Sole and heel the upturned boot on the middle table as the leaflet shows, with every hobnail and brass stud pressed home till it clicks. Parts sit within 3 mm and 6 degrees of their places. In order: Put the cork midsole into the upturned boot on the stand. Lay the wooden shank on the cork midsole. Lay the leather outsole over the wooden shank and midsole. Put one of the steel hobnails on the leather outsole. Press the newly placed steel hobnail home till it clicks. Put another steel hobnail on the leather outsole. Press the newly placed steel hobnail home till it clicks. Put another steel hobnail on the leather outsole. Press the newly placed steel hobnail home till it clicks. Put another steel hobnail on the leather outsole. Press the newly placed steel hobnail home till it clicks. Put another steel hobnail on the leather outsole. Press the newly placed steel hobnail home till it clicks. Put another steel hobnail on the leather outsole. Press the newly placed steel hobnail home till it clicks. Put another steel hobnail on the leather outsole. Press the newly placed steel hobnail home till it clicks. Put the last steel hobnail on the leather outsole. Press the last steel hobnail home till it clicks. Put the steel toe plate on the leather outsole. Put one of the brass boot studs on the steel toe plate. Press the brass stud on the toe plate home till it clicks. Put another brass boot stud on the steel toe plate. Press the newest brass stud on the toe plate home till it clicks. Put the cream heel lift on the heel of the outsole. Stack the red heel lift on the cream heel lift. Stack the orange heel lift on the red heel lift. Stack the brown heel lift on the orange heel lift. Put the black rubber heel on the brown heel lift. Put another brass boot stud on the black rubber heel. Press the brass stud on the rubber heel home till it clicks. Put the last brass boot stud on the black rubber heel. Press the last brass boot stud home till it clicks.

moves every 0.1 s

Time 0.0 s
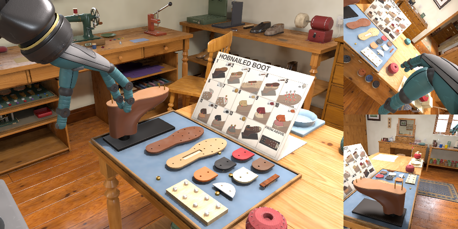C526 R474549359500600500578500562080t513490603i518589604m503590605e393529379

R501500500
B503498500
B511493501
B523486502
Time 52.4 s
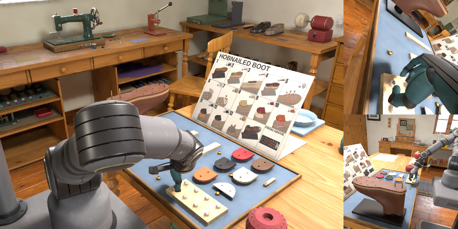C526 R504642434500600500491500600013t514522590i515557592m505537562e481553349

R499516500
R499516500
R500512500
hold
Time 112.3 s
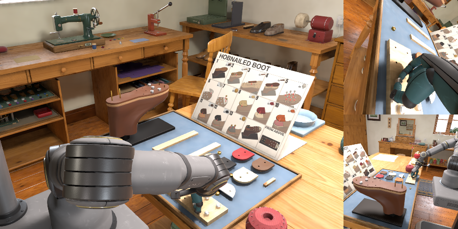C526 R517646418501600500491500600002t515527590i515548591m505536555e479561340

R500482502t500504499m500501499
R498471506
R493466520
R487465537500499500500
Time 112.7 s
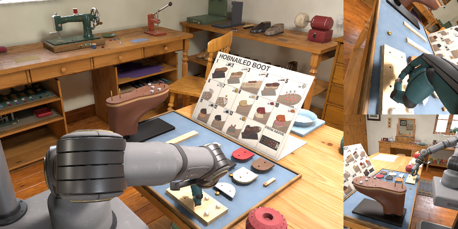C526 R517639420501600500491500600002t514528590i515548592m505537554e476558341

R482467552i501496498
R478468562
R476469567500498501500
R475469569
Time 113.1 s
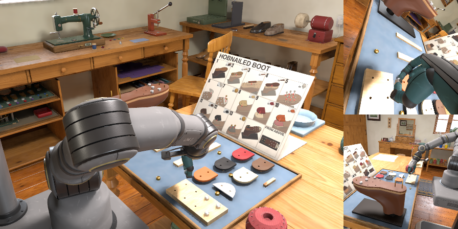C526 R511629436501600499490501599002t514528590i516548591m505537554e479551350

R475469570501498500500
R475469569501498500500
R475468569
R475468569
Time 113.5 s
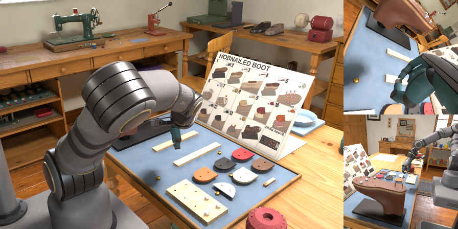C526 R503620457501600499488501599002t514528590i516548591m505537554e483543364

R476468569501499500500
R475469570501498500500
R475468570
R475469569501498500500
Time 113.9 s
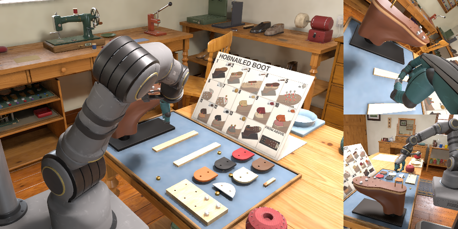C526 R496611478501600499486501599002t514528590i516548591m505537554e484538381

R476470570
R475473570501498500500
R475479572
R475486573501498500500
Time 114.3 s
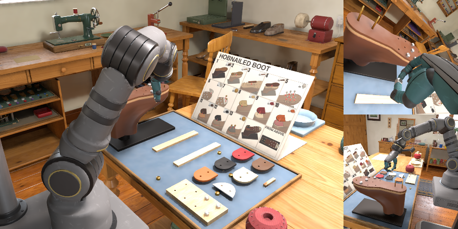C526 R488602499500600499484501599002t514528590i516548591m505537554e484538398

R475494573
R476501570
R479508558
R485512542500499499500
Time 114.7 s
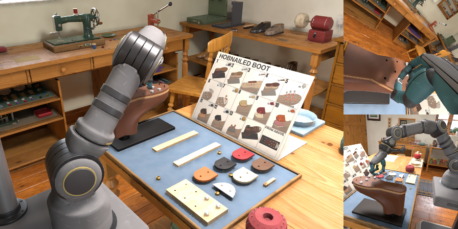C526 R480601520500600499483501599002t514528590i516548591m505537554e484545417

R492511525
hold
hold
hold
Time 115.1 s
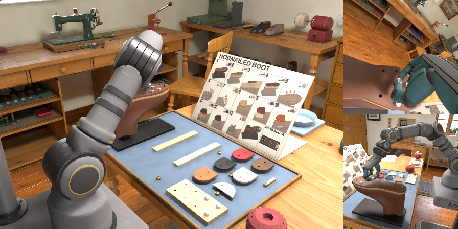C526 R478603527501600499482501598002t514528590i516548591m505537554e484549424

hold
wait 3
R501499498
hold
hold
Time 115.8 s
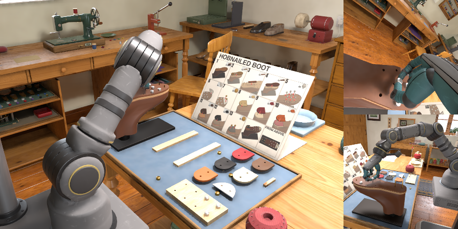C526 R478603527501600499482501598002t514528590i516548591m505537554e484548424

R501499499t501503500
hold
hold
R501501500
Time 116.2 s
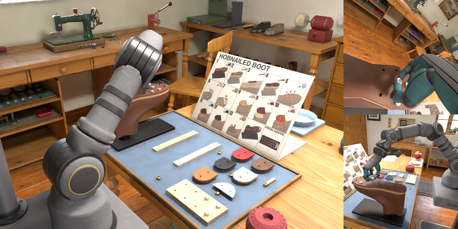C526 R478603527501600499482501598003t514527591i516548591m505537554e484548423

R501503500
R501504500
R501505500
R501505500
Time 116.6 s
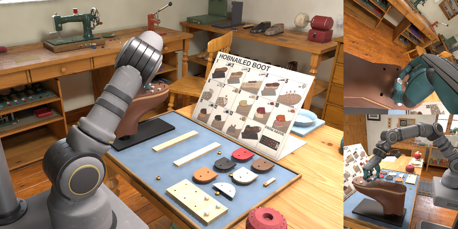C526 R478605527501600499482501598003t514527591i516548591m505537554e484549424

R501506500i500497499
Rt500501500i500499500
Rt500499500i500501500
Rt500499500
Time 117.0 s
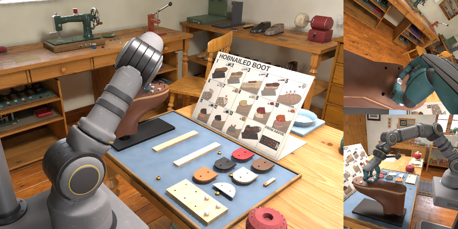C526 R478606527501600500482501598004t514526591i515549592m505537554e484549424

Rt500498500i500502500
Rt500497500i500503500
Rt500496500i500504500
hold
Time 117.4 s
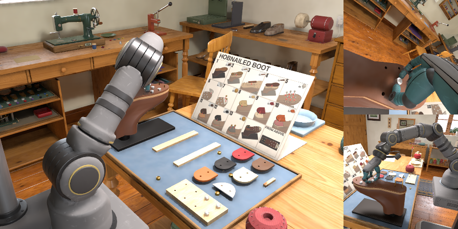C526 R478606527501600499482501598009t514523591i516552592m505537554e484549424

hold
Rt500501500i499502500m500499504
Rm500499506
Rt500502499m500499506
Rm500500504
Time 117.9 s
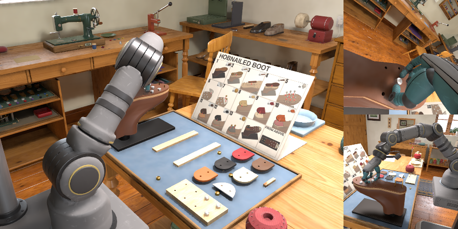C526 R478606527501600499482501598009t514523591i515554592m505536559e484549424

hold
Rm500501502
hold
Rm500500501
R501499499
R501494498
R500489498t500502500i500497500
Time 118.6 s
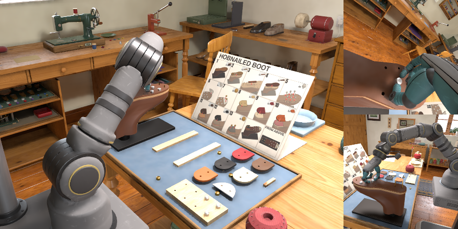C526 R478606527501600499482501598009t514524590i515555592m506536562e484549424

R500489498t500505500i500495500
hold
Ri500495500
R501498499i500495500
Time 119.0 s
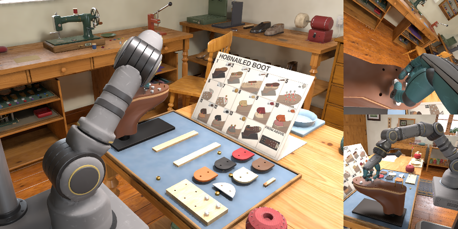C526 R478603526501600499482501598001t514529590i515549592m506536562e484548423

Ri501495500
R501499499t500502500i501495499
Rt500503500i501495499
Rt500504500
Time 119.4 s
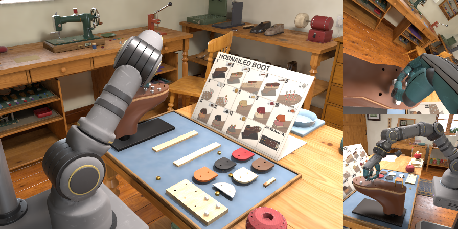C526 R478603526501600499482501598000t514531590i516543591m506536562e484548423

Rt500504500i500498500
Rt500504500
R501502499t500504500
R501505499t500501499i500498499
R501507499t501502498i501497498m500500498
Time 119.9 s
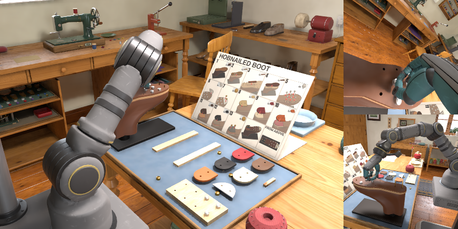C526 R478604526501600500482501598000t514533591i516543591m506536562e484548423

R501509500m500500497
R501510500t501504498i501496498
R500512499m500500497
Rm500500497
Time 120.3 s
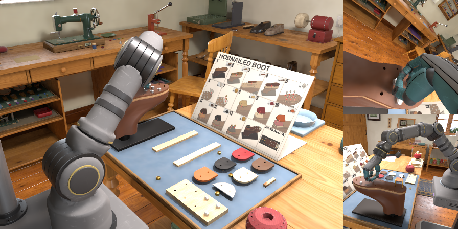C526 R478605526501600500482500598000t515533589i517542590m506537559e484548423

hold
Rm500500497
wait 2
R501499499500500500500m500501498
R502489497m500501499
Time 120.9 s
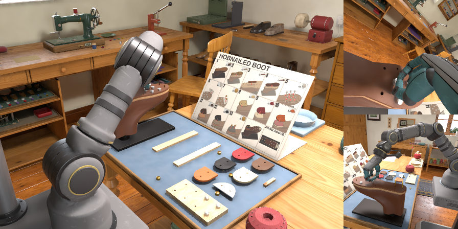C526 R478605526501600500483500598000t515534589i517542590m506537555e484548423

R508484484500501500500t500500501i499501501m500500501e503490483
R515482469500502500500t500493502i499509501m500500505
R523486452500504500500t500488501i498515501m500499507
R528493441500504500500m500500506
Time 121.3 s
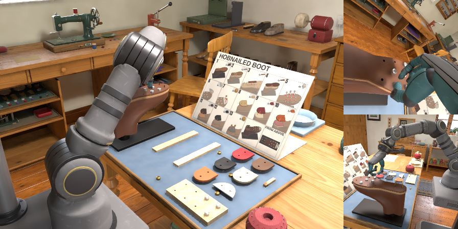C526 R482600518501600501485499599006t515526591i515552592m506536560e485544416

R530501436499505500500i498508500
R531507433499505500500i499503500
R530514434499505501500
R530520434499505501500
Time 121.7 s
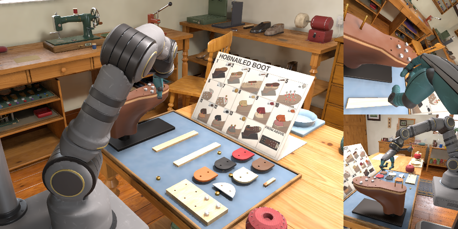C526 R492602498501600501490499599013t515522591i514557592m506537562e483537399

R529525435499504501500e497496451
R529527436499504500500e500501452
R529528437499504500500e502505452
R529528437499504500500e501507453
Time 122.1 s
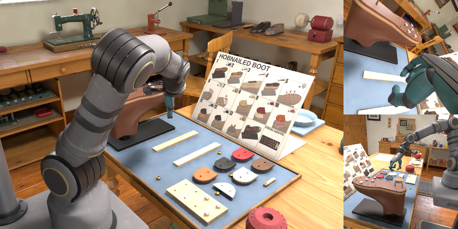C526 R500610479501600500495500600013t515522591i514557592m506537562e482537384

R529528437500505500500
R529528437500505500500
R529527438500505500500
R528527438499504500500
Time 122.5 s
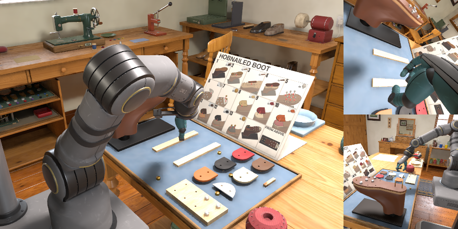C526 R509619460501600501500499600013t515522591i514557592m506537562e482540370

R528528438499504500500
R528528437499504500500
R528529438499505500500
R528529438500505501500
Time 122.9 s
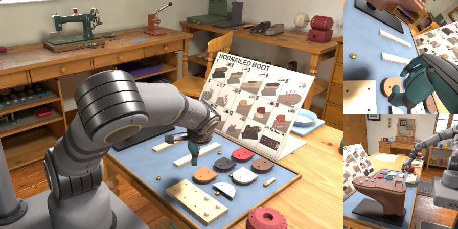C526 R518627441501600500504500600013t515522591i514557592m506537562e481546357

R526530443
R524532449499504500500
R517532463
R511530478499502500500
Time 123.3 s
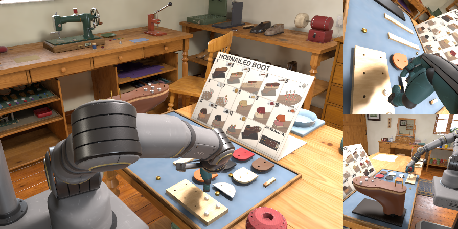C526 R525637426500600500508500600013t515522591i514557592m506537562e480552349

R505522490
hold
hold
hold
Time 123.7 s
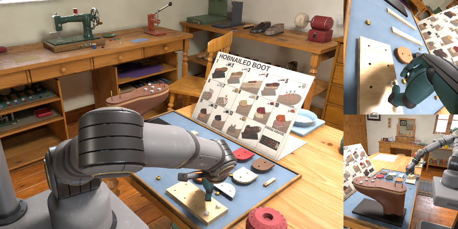C526 R525641425500600500508500600013t515522591i514557592m506537562e482555348

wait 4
R500500501
hold
hold
hold
R501506500
R501512500
R501516500
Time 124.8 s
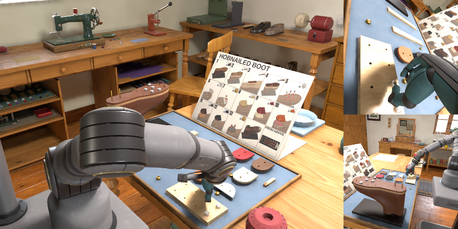C526 R525642425500600500508500600013t515522591i514557592m506537562e483555348

R500516501
R500512501
hold
Rt500499500
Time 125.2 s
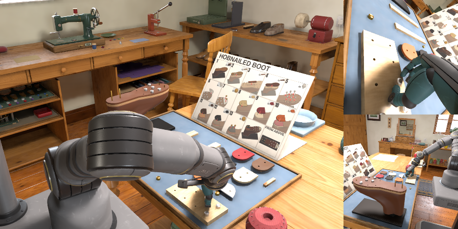C526 R526646425500600500508500600013t514522590i514557591m506537562e485556348

Rt500503500i500498501
Rt500505500i500496501
R500502500
Ri500496501
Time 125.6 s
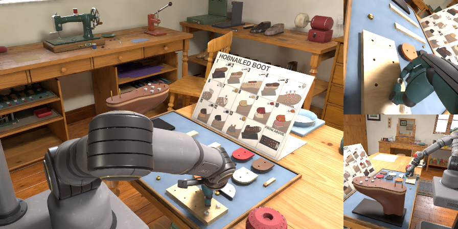C526 R525646425500600500508500600007t514525590i515554591m506537562e485556348

Ri500496501
Ri500496501
Rt500502500i500496501
Ri500496501
